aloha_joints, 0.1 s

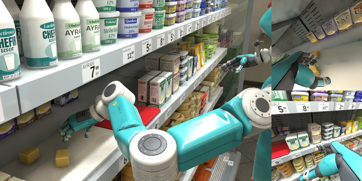R joints 63 46 -38 101 -100 61 -119, 407 -78 150, 0 82 -57, 100 0 -1, 63, tips 10 -8 81, 14 69 82, 3 70 83, -8 70 80, -19 69 68. L joints -43 71 56 110 33 -84 91, 267 473 68, 36 15 -92, -8 -98 -19, 44, tips 10 -4 82, 14 -58 83, 3 -58 83, -8 -59 80, -19 -59 72. Torso joints 591. Camera -401 533 421, 89 -30 -34, -32 -95 0
[-0.743, 1.243, 0.973, 1.922, 0.578, -1.458, 1.595, 0.69, 0.010, -0.004, 0.082, 0.014, -0.058, 0.083, 0.003, -0.058, 0.083, -0.008, -0.059, 0.080, -0.019, -0.059, 0.072, 1.092, 0.800, -0.656, 1.755, -1.737, 1.057, -2.072, 1.00, 0.010, -0.008, 0.081, 0.014, 0.069, 0.082, 0.003, 0.070, 0.083, -0.008, 0.070, 0.080, -0.019, 0.069, 0.068, 0.591]

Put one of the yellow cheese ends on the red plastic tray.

[-0.743, 1.229, 0.983, 1.924, 0.576, -1.457, 1.580, 0.69, 0.009, -0.004, 0.082, 0.014, -0.058, 0.083, 0.003, -0.058, 0.083, -0.008, -0.058, 0.080, -0.019, -0.060, 0.072, 1.091, 0.800, -0.656, 1.755, -1.737, 1.057, -2.071, 1.00, 0.010, -0.008, 0.081, 0.014, 0.069, 0.082, 0.003, 0.070, 0.083, -0.008, 0.070, 0.080, -0.019, 0.069, 0.068, 0.591]
